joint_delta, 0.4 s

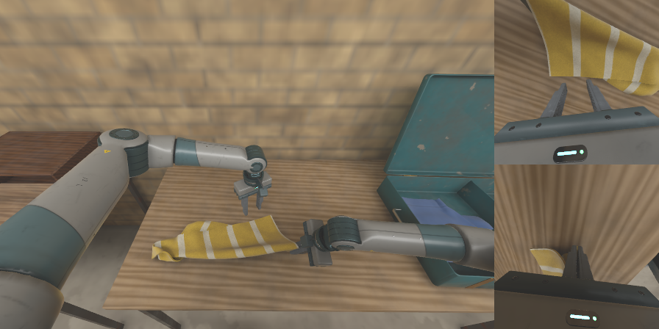R joints 52 54 -90 131 -138 63 -9, 438 -173 31, 23 29 -93, -97 0 -24, 3. L joints 82 11 -104 90 82 -75 -72, 578 -21 89, -1 1 -100, -46 89 1, 50. Torso joints 773. Base. Head 0 42. Camera 140 -2 725, 74 0 -67, 0 -100 0

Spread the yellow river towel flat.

R493506501504482487498497 L473419492410490514423501 B500500500 E500501
